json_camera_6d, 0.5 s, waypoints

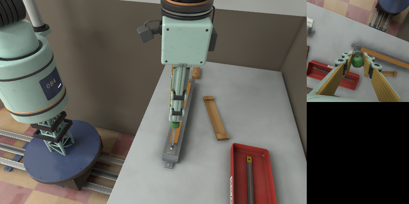R 57 14 537, 0 73 68, 5 -68 73, 32. Camera 600, -1 -73 -68
{"arm": {"position": [0.057, 0.014, 0.537], "rotation": [-0.999, -0.035, 0.040, 0.054, -0.679, 0.732], "gripper": 0.032}}

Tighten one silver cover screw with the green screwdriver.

{"arm": {"position": [0.058, 0.014, 0.536], "rotation": [-0.710, 0.486, -0.510, -0.705, -0.480, 0.522], "gripper": 0.000}}
